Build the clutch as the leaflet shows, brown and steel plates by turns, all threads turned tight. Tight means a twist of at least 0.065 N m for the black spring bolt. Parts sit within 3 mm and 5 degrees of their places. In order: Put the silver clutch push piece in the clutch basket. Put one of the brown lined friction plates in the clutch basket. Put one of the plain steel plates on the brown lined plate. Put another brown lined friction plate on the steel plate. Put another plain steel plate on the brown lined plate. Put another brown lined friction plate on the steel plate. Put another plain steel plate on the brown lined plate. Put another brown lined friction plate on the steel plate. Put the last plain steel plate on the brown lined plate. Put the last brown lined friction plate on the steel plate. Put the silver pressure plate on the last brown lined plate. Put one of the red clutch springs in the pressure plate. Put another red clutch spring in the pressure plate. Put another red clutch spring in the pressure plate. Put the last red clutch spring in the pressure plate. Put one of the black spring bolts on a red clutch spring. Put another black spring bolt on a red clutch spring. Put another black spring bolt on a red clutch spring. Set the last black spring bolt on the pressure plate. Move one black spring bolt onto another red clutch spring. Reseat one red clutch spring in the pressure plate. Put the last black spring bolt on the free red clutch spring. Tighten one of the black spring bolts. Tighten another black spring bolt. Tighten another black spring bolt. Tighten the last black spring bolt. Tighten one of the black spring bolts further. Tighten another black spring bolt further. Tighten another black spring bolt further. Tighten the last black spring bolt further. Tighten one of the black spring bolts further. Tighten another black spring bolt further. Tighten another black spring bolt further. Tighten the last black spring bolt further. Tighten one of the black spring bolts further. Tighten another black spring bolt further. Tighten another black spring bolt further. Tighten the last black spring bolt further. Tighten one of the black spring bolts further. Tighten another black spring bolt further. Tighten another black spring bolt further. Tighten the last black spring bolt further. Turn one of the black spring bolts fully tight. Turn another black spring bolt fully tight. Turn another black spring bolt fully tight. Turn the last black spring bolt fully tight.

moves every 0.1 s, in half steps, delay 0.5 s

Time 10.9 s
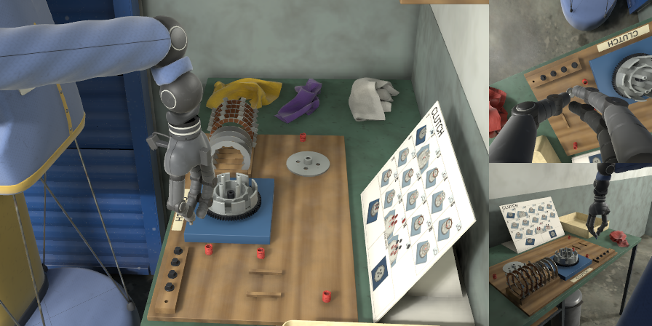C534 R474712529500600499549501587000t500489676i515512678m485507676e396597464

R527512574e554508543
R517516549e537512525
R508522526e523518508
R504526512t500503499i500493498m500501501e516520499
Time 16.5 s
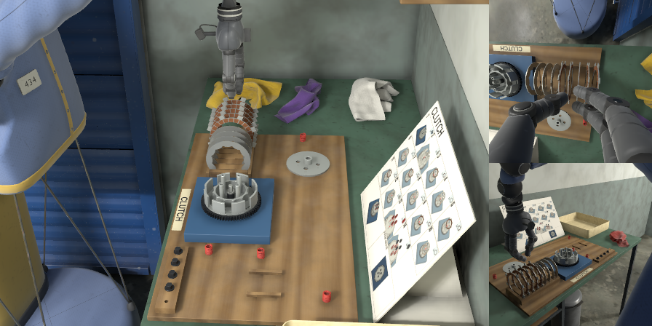C534 R490705642499599484508516598007t500484676i515514678m485514678e452581560

R500508500
R498502501
hold
hold
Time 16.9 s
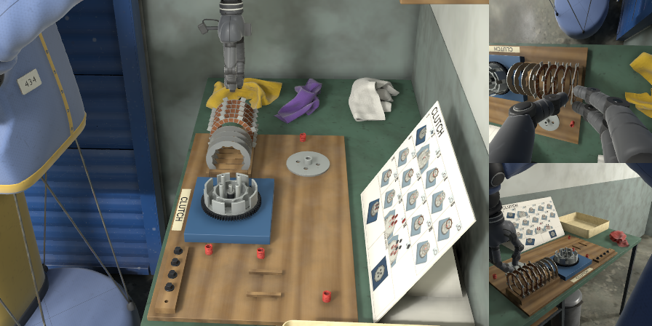C534 R490710653498598479508521597007t500484676i515514678m485514678e453581578

hold
hold
hold
R499498498
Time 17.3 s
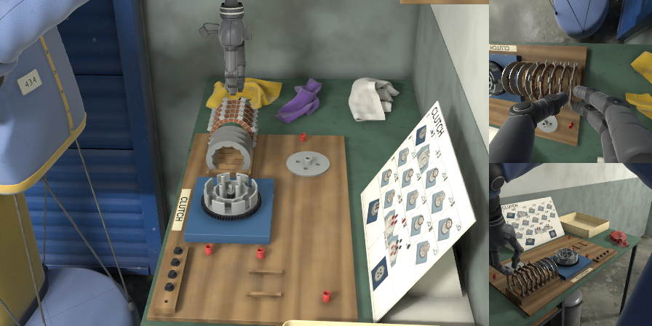C534 R490711653499598479507521598007t500484676i515514678m485514678e454582577

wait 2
R497500500
hold
R498498501
R498506501
R499520498
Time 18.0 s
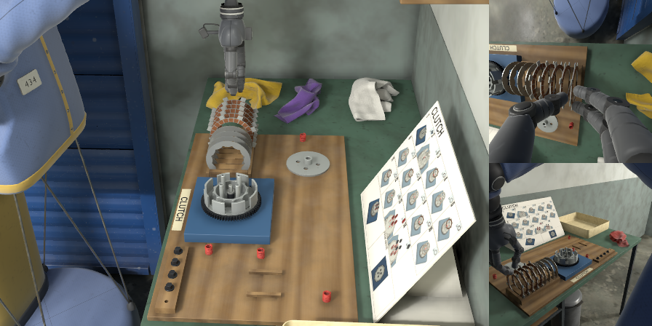C534 R491711653499598479508521598007t500484676i515514678m485514678e454582577

R498530497
R498528501
R498524504
R500520503i500499500
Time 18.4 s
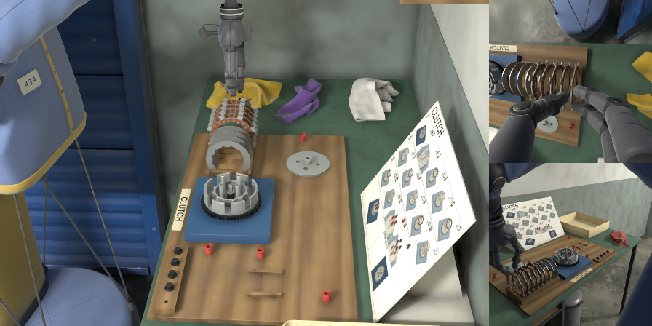C534 R491712653499598479508521598007t500484676i515514678m485514678e454583577

R498514501t500505500i500494500m500496500
R499504498
Rt500505500i500494500m500495500
Rt500499500i500499499m500499500
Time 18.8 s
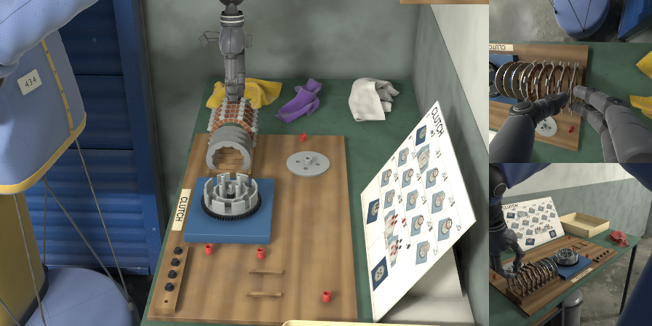C534 R490718652499598479508521598007t500484676i515514678m485514678e457587577

R497490500507500500500t500508497i500493497m500495498
R498478497519500499500t500515493i500488494m500490495e499498425
R497462492528500498500t500520490i500485493m500486493e494498394
R497452492530500498500i500485493e491500386
